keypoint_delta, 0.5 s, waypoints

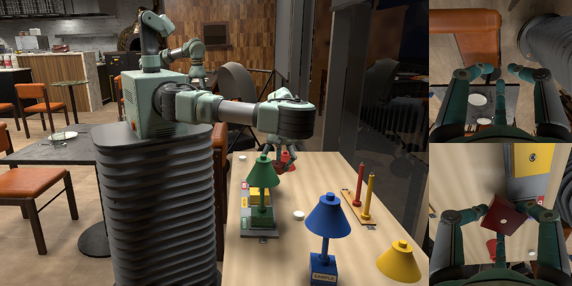R 219 440 1025, -1 100 0, -73 -1 68, 58, tips 0 -32 145, 35 19 147, -34 20 147. L -92 270 1601, 0 100 0, 41 0 -91, 29, tips 0 23 146, 20 -11 146, -19 -11 146. Base. Camera 559, -1 32 95, 100 3 0

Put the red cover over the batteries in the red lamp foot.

R442521552504500547492499455t500510497i481492495m519491494 L500500500498501505501501497t500500500i500500500m500500500 B500500500
